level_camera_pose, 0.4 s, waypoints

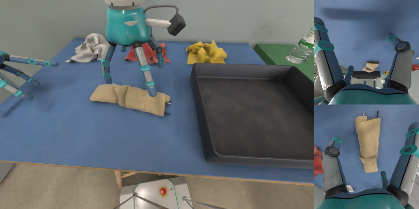R -51 178 244, 0 100 -1, -89 -1 -45, 120, tips 0 -67 123, 96 0 109, 0 66 124, -96 0 109. L -351 234 241, 46 89 -3, -57 33 75, 109, tips 0 62 123, 96 0 108, 0 -61 123, -94 0 111. Base. Head -9 52. Camera 280, 0 79 62, 100 0 0
R487544311500600499411499455120t500500500i500500500m500500500r500500500 L412559310546589497443533575109t500500500i500500500m500500500r500500500 B500500500 E500500

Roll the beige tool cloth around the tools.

R481547309501600498403500474092t500512500m500483500r500500499 L412559310546589497443533575110i500500501r498500498
